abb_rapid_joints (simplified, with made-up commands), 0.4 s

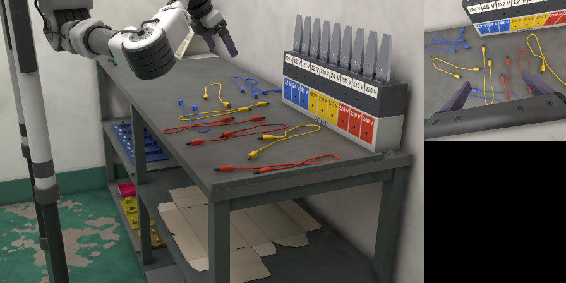R joints 79 86 -66 138 81 -89 52, 648 -53 221, 51 8 -86, 9 -100 -4, 110. Torso joints 618. Base. Camera 22 -1338 489, 39 85 -36, 91 -42 -1
MoveAbsJ [79.2,85.9,-66.2,138.2,81.3,-88.6,52.3], v10, fine, tool0;
g_MoveTo 110.0;
Set_torso [618.3];
Set_base [0.0,0.0,0.0];

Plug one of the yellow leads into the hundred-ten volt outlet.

MoveAbsJ [82.4,84.7,-64.9,137.9,82.8,-96.9,55.0], v150, fine, tool0;
Set_torso [623.4];
Set_base [0.1,0.0,0.0];
